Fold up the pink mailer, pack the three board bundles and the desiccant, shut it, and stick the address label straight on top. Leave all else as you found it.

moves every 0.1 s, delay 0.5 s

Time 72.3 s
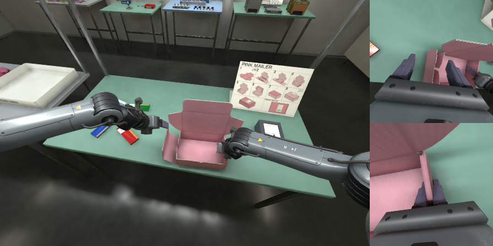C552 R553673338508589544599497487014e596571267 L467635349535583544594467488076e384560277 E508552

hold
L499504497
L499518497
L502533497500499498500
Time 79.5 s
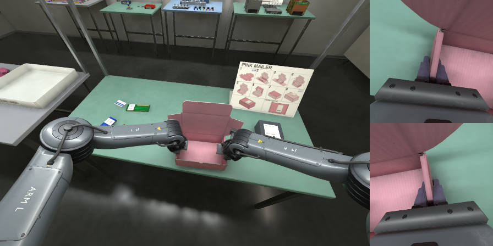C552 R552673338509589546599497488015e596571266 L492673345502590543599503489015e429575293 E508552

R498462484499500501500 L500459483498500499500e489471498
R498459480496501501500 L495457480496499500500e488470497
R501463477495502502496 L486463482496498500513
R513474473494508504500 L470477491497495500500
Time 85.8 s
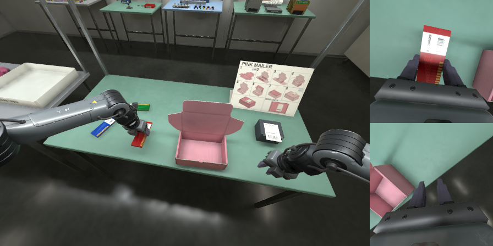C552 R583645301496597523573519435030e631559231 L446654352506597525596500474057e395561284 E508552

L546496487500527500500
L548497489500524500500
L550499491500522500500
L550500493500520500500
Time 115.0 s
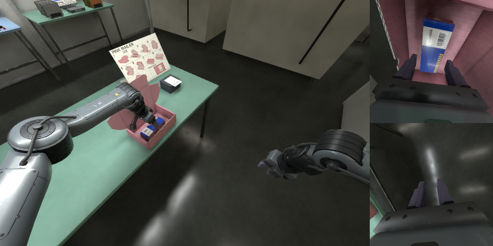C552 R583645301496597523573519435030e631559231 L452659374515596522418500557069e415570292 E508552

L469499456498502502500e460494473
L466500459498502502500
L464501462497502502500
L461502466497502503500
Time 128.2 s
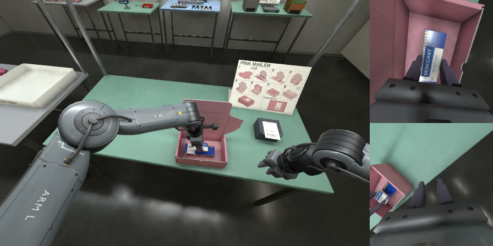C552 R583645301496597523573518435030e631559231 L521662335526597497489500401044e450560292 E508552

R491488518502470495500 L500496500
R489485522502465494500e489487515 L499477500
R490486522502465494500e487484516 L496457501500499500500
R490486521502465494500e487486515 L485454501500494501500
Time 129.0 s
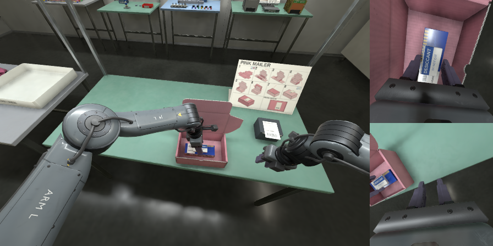C552 R580640307494597524593514465030e628556235 L521661335526596497489500401057e449561292 E508552

R490485526502467496503 L449479502501479502476
R490485529502468498500 L453479504500481501500
R490485533503468499500 L458479507500485501500
R491485538503469501500 L468479514501492500500
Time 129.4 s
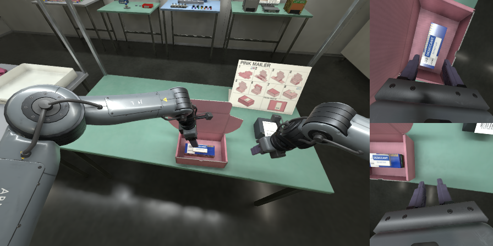C552 R576634317491597522598506518030e622550241 L510643336525597502505501400057e436548291 E508552

R490485541502470502500e461492527 L478480520501500499504
R491486542502472503500e452494530 L490481528500508498500
R491485542502474504500e445499530 L500482533500514497500
R495490528502483503500 L510483539501521495500
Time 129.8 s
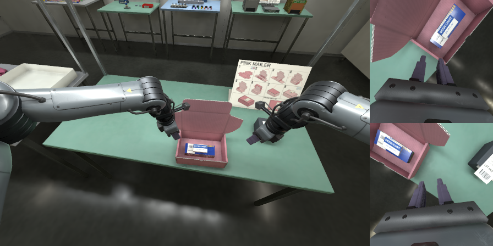C552 R571627328486597519577499563030e614546249 L488634337521597511535503407029e416542287 E508552

R498494511 L516484541501525495500
L514490527501517497500
L507496510501507499500
hold
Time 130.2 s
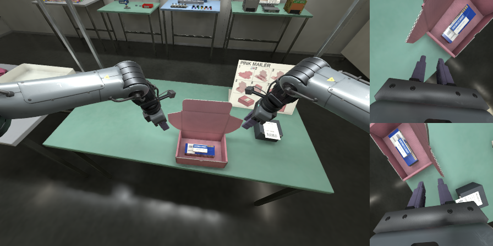C552 R567621345475596513542499591033e596543261 L477625346522597512537503407030e411540285 E508552

hold
hold
hold
R501500500
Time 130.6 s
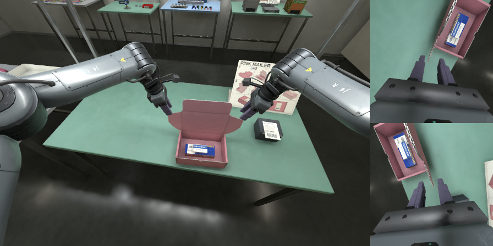C552 R565618352471595510527498596033e586544267 L483619361531595504508502400033e427541288 E508552

L500500500
R501500500
hold
hold
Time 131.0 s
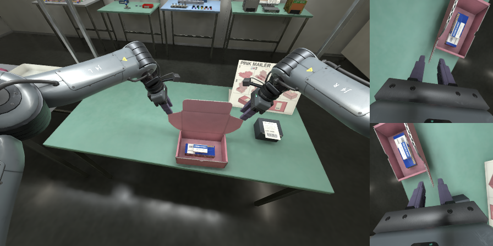C552 R565619352471595511528498596033e586544267 L483618361531595505507503400033e427541288 E508552

hold
R496513501500499500500 L504513500
R492525502 L508525500
R490531501500499500500 L510531499
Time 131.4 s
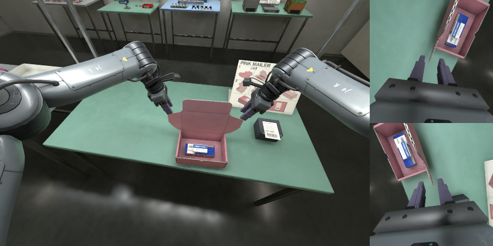C552 R566619352471595511528498596033e586544267 L483618361531595505507503400033e427541288 E508552

R491527502500499500467 L509527500500500499467
R494517502 L506517500
hold
hold
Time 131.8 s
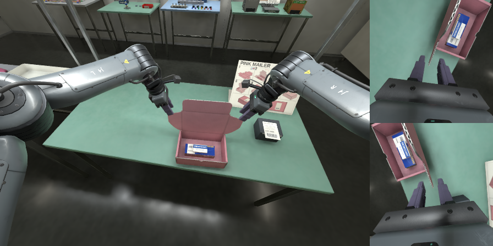C552 R565622353471595510527498596033e586545267 L484622361531595505507502400033e427542289 E508552

hold
R501500500501500500500 L500500500
hold
hold
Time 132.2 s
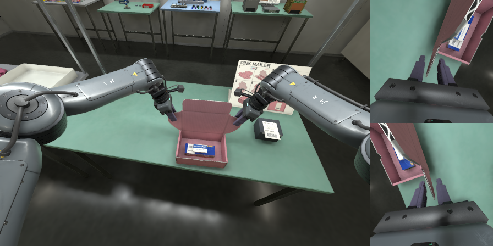C552 R561632353471595510526498597020e585551269 L487632361531595504507502400033e429548291 E508552

hold
R501500500 L500500500
R501500498 L499500498
R500500496 L499500496
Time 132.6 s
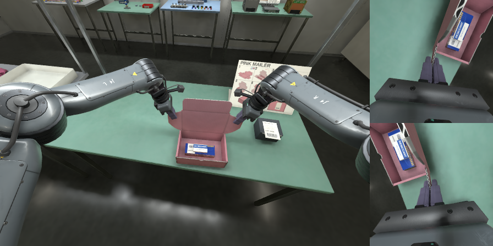C552 R561632353470595510525498597006e585551269 L487631361532595504507502400006e429548291 E508552

R500500494 L499500494
R500500493 L499500493
R500500492499502500500 L499501492500499501500
R499501492500509500500 L500501492501491500500
R498501491502517500500 L501501491501483500500
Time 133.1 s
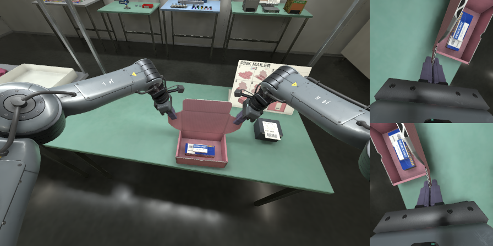C552 R561632353470595510525497597006e586551269 L487631360532595505507502400006e428548291 E508552

R497501489502520501500 L501501489502480499500
R496501489502521502500 L502502489502480499500
R496501491503521502500 L503502490502480499500e489499497
R495502492503521502500 L503502491501480498500
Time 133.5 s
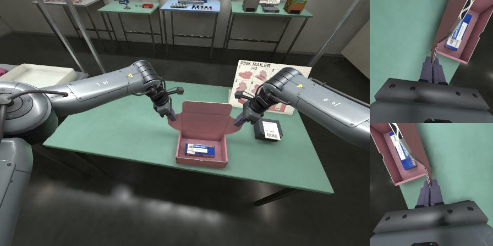C552 R561632350471595512528497596006e590550267 L487631358532595506509503401006e425547290 E508552

R495502492503521502500 L504502492501480498500
R495502493502520502500 L504502492502480498500
R494502494502520503500 L505502492502479498500
R494502494503521503500 L505502493502479497500
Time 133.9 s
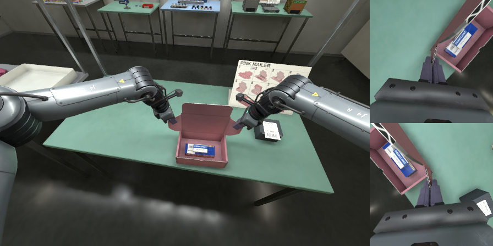C552 R560632346475594524556493583006e601550261 L487632354530594519538507408006e416547289 E508552

R494502494503521503500 L506503493502480497500
R494502495503521503500 L506503494501480497500
R493502496503520503500 L506503494501480497500
R493502496503520504500e495500504 L506503495501480496500
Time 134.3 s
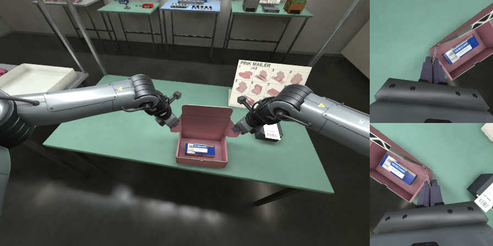C552 R557632343483592535579491561006e608552257 L489632350525592532565508425006e412547288 E508552

R493502497503520504500 L506503495501481496500
R493502497503520504500 L506503495502481496500e517498503
R493502498503521504500 L507503496502480496500e519499503
R493502499503521505500 L507502497501480496500
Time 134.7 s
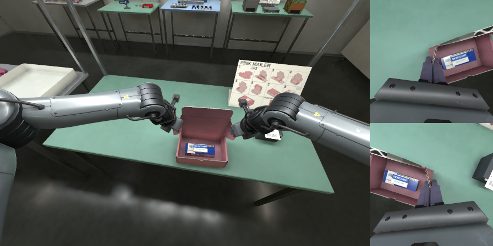C552 R555633340492589544594492533006e609554256 L491633347518589542586507449006e414549289 E508552

R493502499503520505500 L507502497501480495500
R493503498505518504500 L506504496503482495500
R495509492513512502500 L503509490511489496500
R497514486521504499500 L500515484520496497500
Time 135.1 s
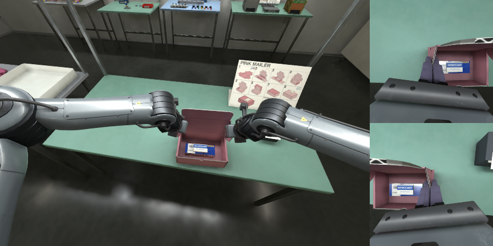C552 R552634338502587550600497502006e606554259 L494633345510586549597502477006e419549290 E508552

R498519482525500497500e509516497 L498519481524500497500
R498520482526499498500e506519499 L498521482525500497500
R498520486523499498500e502520500 L498521486523500497500
R499517489519500498500e496514505 L500518490519500498500e538524501
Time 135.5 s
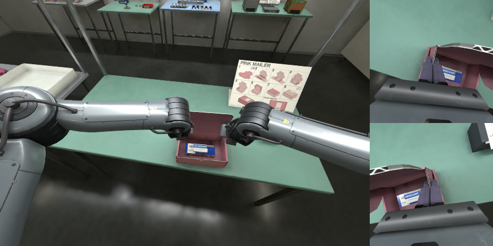C552 R549635337511583554596504474006e601556262 L496634343501583556600496505006e428551291 E508552

R500509495511500499500e494502504 L501510495511501499500e527512501
R500503499504500500500
L500500501
hold
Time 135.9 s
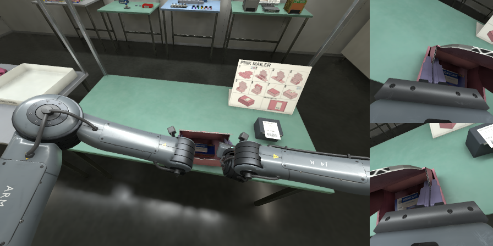C552 R548642330514556582596511476005e604562262 L495642336503556583599489503005e434556293 E508552

R500499501500500499517
R500499500500497497500
R502499500500495495500
R502499500500495495500
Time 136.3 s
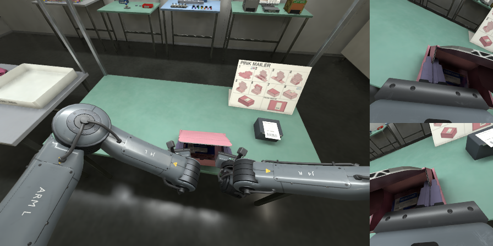C552 R548646328515544588597513477005e602566263 L495646334505545589599487501005e444563293 E508552

R502499499500497496500
R502500499500498497500
R502499496499498498500
R500490482499497498500
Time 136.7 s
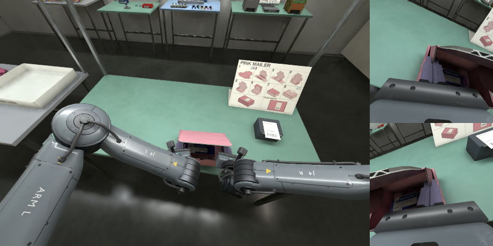C552 R548646328514544589597510480006e602564263 L495646334505545589599488501005e444563293 E508552

R501484468498496500500
R508488474494498509500e528481477
R513494490489501519500e538480464
R515495498487502525512e549494452
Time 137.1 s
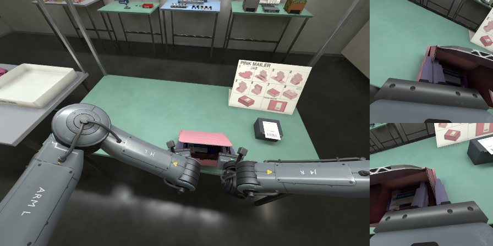C552 R549646327512544589599504485022e599557264 L495646334505545589599488501005e444563293 E508552

R514494498486502529500e556516442
R514494499485502532500e552532439
R514495502485502533500e540537444
R511496504484503533500e525529458
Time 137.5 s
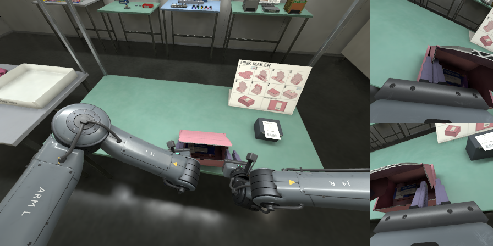C552 R551641317505550586598512487022e607553258 L495646334505545589599488501005e444563293 E508552

R507497506484503533500e513517474
R503499509484502534500e506510487
R499500512484502533500
R495501514484502533500
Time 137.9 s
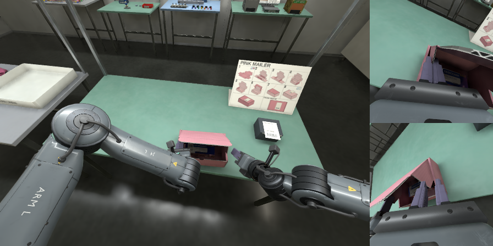C552 R556639317482565574584549477023e628557235 L495646334505545589599488501005e444563293 E508552

R493501515484503533500
R492501515484503532500
R492500515485502531500
R489502514488501525500
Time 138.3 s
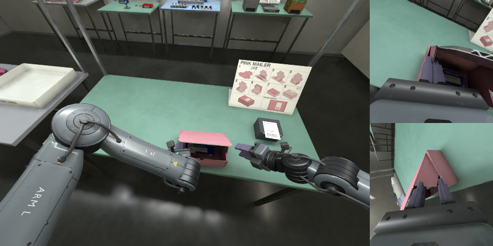C552 R559638320451564559550576459034e636566222 L495646334505545589599488501005e444563293 E508552

R482504513493501515500
R475506513498501506500
R472507513e487505521
R474506511500500500466
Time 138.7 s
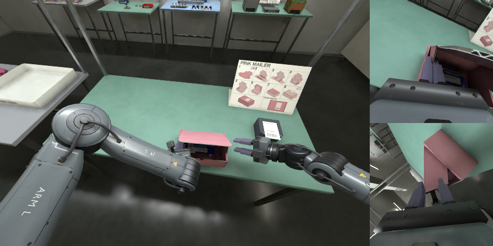C552 R556638327425546548508578438034e634573226 L495646334505545589599488501005e444563293 E508552

R484503507
R494500503
hold
R499498502
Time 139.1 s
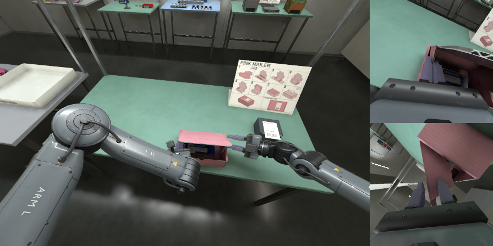C552 R548641333418535545493572431034e629581234 L495646334505545589599488501005e444563293 E508552

hold
R500502499
hold
hold
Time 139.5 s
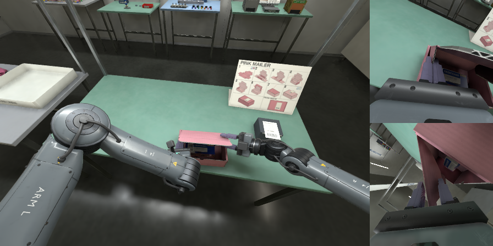C552 R542642335418535545493572431033e626582239 L495646334505545589599488501005e444563293 E508552

hold
L500500502501503502518
L499500505501505505500
L499500504501505505500
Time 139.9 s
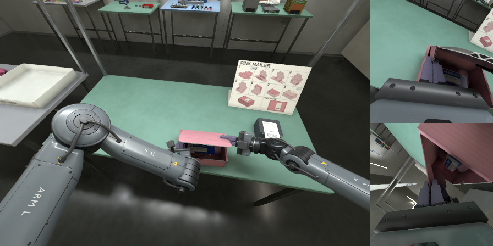C552 R542641336418537544495572431008e626581239 L495646334505544589599488501004e444563293 E508552

L499500501501503503500
L498500499500502502500
L498499496500502503500
L496493484500503504500e508492498
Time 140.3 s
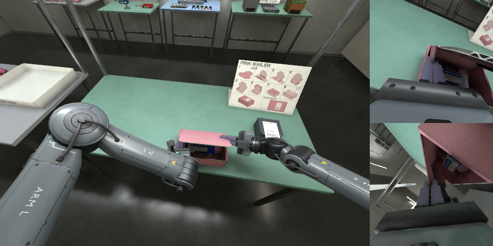C552 R542641336419537545495573431008e626580240 L495646335506544589599490498004e443562293 E508552

L497486469500504503500e531476492
L492481471497503503500e532454485
L485478483492501503490e497448486
L481476491488499502500
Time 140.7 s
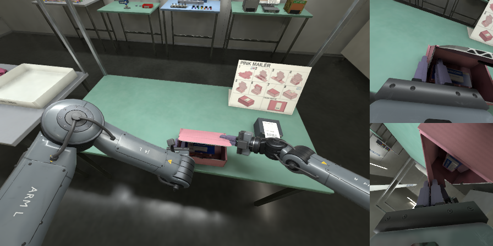C552 R542641336419537545495572431007e626580240 L495646335508544589600495493022e441560293 E508552

L482475491486499502486
L490473498484500502500
L500470510482500502483
L506466519481500502500
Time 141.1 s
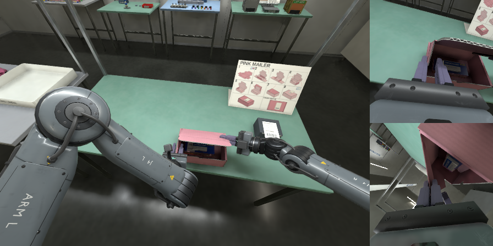C552 R542641336419537545495573431007e625581240 L492639325511547587599500488022e450549290 E508552

L508465521480500502500
L518475512484500501500e501489493
L533491499491501500500e527494500
L544501492495500500500
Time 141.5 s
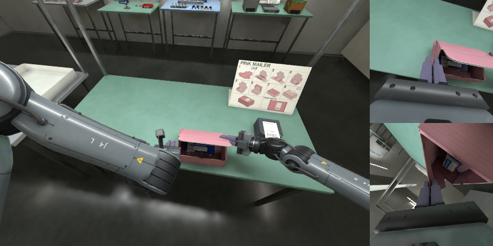C552 R542641336419537545495573431007e626580240 L486628324508566575599500489000e431532285 E508552

L547504490496500501500
L546504491496500501500
L546504491496500500500
R499502498 L540507487
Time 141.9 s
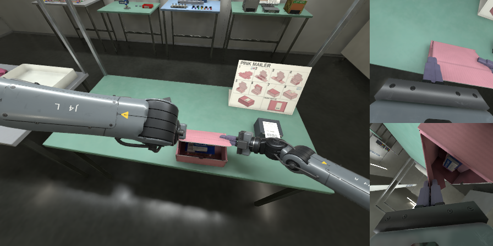C552 R542641336419538545495573431007e626580239 L493615330507582556599500489000e422526280 E508552

R499502498500500504500 L532514480e534506497
L519522480501500500500e526507498
L507529484503500500500
R499502498500500504500 L500536491505500499500
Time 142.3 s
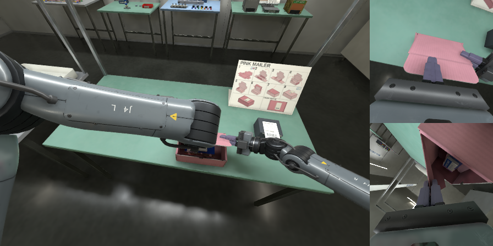C552 R542641336419537545495573431007e626580240 L513617326506586551599500488000e440527282 E508552

R500502498502500504500 L499541499506500499500
R500503497503500504500 L499538507506500499500
R500503497502500504500 L500530512506500499500
R500502497501500504500 L500519511505500500500
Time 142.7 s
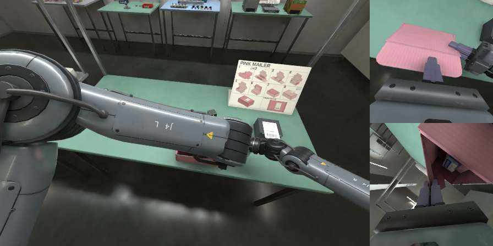C552 R542641336419537546495574432007e626581240 L525624319506586551599500489000e455530281 E508552

L499509506
hold
R500500498498499505500 L499502503500500500500
hold
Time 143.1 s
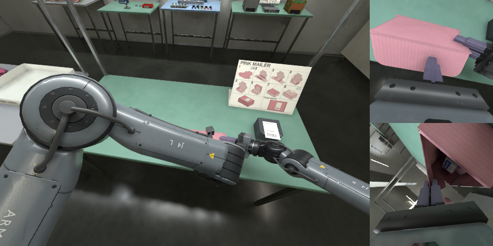C552 R542642335420535548496577437007e626582239 L526639319507581558599499488000e461539283 E508552

hold
R499500498 L499503503500500500500
R499501497500499505500 L499509507503502500500
R499503496502499504500 L500514511506503499500
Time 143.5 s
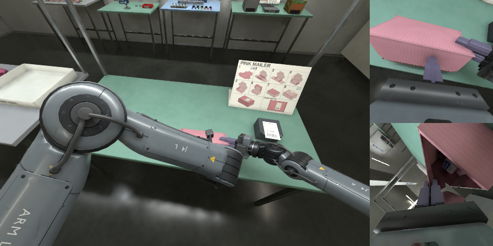C552 R542643335420535549496579438007e626582238 L526642321507579561599500488000e463542284 E508552

R499506494505499503500 L500514508505502499500e499517506
R498509493509499503500 L499512503e497518507
R498513492512498502500 L497511499
R498514492513498502500 L497508498
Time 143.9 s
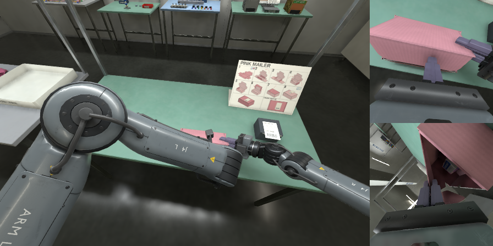C552 R542643335420534549496579439007e627583238 L526643321508578562599500488000e463542284 E508552

R498511494508498502500 L495495498495500501500
R498507496503498503500 L493478498490500502500
L491469500488499502500
R498504497500498503500 L491472504487499502500
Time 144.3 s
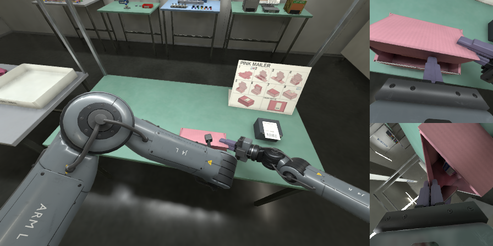C552 R542645333420529553496586449007e627585237 L526649322510575565599500485000e463548286 E508552

L491491517484500502500
L492507530484500502500
R499502498 L495509523490500501500
L498503507
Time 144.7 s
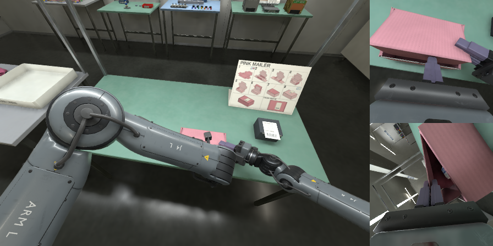C552 R542648332421523557498591460007e627589236 L524644320509581557599500485000e460546287 E508552

L499501499
hold
R499502498498499504500
hold
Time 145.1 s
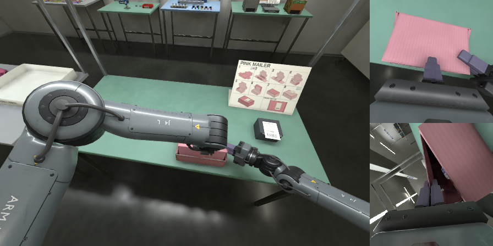C552 R541649332421523556499592460007e627589236 L521642328506592538599500486000e452545288 E508552

L499500499
hold
L499501499
hold
hold
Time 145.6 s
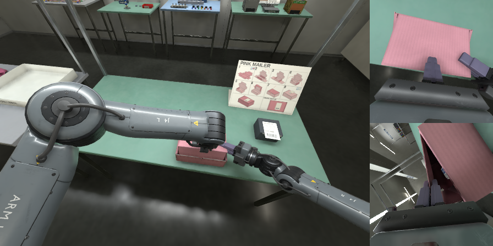C552 R542649332421523556499592460007e627589236 L521642329506593537599499485000e452546289 E508552

hold
R500500499500500500500
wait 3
R500500500500500500500
hold
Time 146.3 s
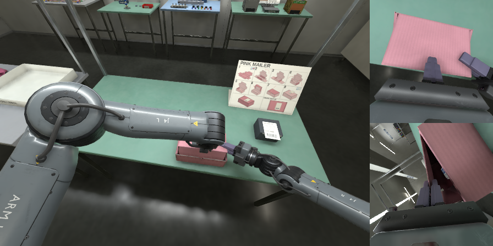C552 R542649332421523556499592460007e627589236 L521642329506592538599499485000e452546289 E508552

hold
hold
R500500500500500500513
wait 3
R503499499500500503500
R513497497500501506500
R525495494501503505500
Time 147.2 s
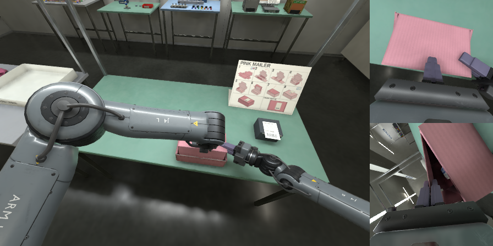C552 R541649332421525556501592460007e627589236 L521642329506592538599499485000e452546289 E508552

R533493489
R536491485 L500503499498500501500
R533487486 L499514495494500501500
R526484490 L499525492491500501500
